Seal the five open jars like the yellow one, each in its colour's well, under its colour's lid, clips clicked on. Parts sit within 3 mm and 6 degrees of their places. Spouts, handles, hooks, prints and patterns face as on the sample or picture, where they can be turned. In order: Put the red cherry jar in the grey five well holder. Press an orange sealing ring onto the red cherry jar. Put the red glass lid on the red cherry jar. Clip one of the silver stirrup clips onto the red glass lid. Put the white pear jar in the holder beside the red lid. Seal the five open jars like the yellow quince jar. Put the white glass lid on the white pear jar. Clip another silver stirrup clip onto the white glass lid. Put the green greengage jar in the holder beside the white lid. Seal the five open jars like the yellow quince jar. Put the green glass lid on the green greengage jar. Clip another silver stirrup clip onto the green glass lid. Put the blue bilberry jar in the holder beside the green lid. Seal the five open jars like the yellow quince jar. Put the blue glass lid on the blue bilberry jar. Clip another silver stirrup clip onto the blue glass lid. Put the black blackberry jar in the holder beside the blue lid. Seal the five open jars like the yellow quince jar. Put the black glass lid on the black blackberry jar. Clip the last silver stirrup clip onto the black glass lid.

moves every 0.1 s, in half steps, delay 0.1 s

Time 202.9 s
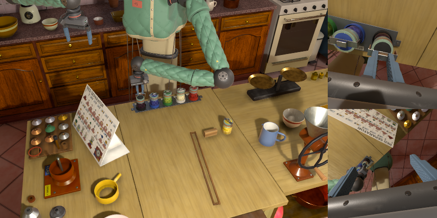C541 R394685590500600500404500527110e296648667 L461797629500600500404500472019e581739592

L502532502
L504534502e500504504
L504532502
L502528500
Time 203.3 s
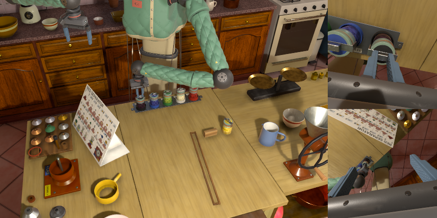C541 R394685590500600500404500527110e297648667 L461803629500600500404500472020e581740593

L504530500
L504528500
L504518500
L504506500
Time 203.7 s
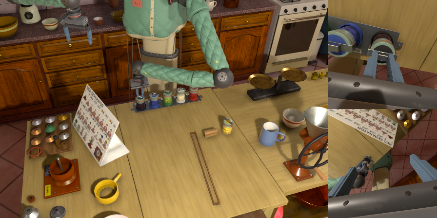C541 R394685590500600500404500527110e297649667 L461803629500600500404500472020e581741593

L504494500
L504484502
L504482502
hold
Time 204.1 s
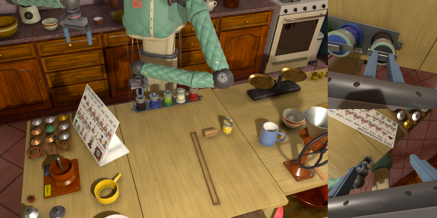C541 R394685590500600500404500527110e297648667 L461801629500600500404500472020e582741593

hold
hold
hold
hold
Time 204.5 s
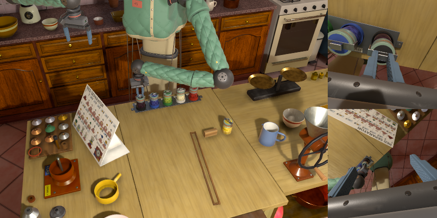C541 R394685590500600500404500527110e296648667 L461801629500600500404500472020e582740593

L500502502
L500508506
L502508506
hold
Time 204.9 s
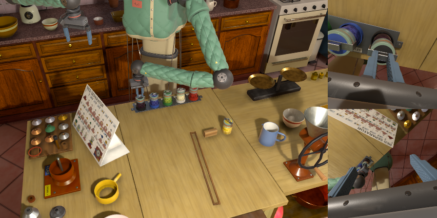C541 R394685590500600500404500527110e297648667 L461802629500600500404500472020e581741594

hold
L502498502500500500516
hold
hold
hold
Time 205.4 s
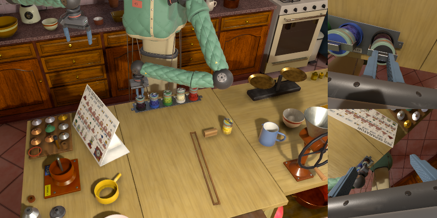C541 R394685590500600500404500527110e296648667 L461802629500600500404500472033e581741594

hold
hold
L504480500e499486488
L508460497e503476482
L526442476
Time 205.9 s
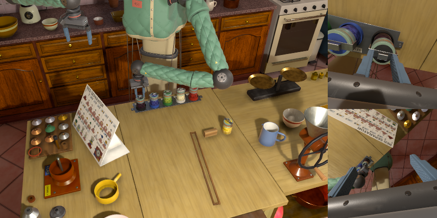C541 R394685590500600500404500527110e297648667 L461800629500600500404500472036e581739592

L549440456500500500540
L573444431500500500540
L588454422500500500540e600418499
L588462420500500500540e598416505
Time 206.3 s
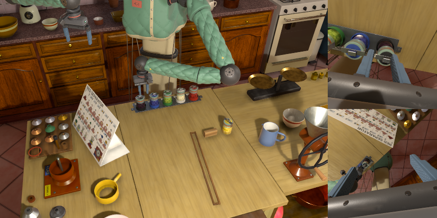C541 R394685590500600500404500527110e297648667 L472789618500600500404500472052e598726591

L575468429500500500540e581430510
L556476448500500500530
L537482465
L517490485
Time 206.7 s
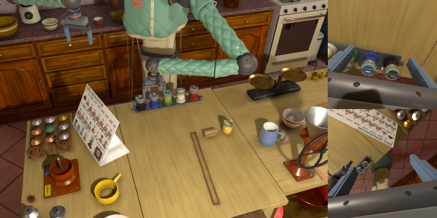C541 R395685590500600500404500527110e296648667 L487783605500600500404500472110e612714594

hold
hold
L500498502
hold
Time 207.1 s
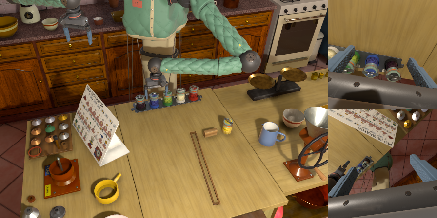C541 R394685590500600500404500527110e296648667 L488782603500600500404500473110e613714594

hold
L500498502
hold
hold
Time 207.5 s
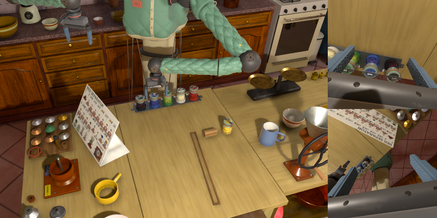C541 R394685590500600500404500527110e296648667 L488782603500600500404500472110e613714594

hold
hold
hold
hold
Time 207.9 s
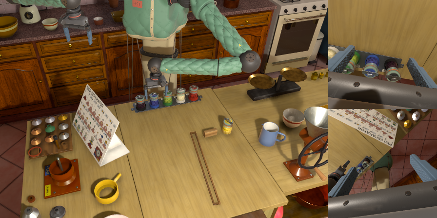C541 R394685590500600500404500527110e296648667 L488782603500600500404500472110e613714594

done
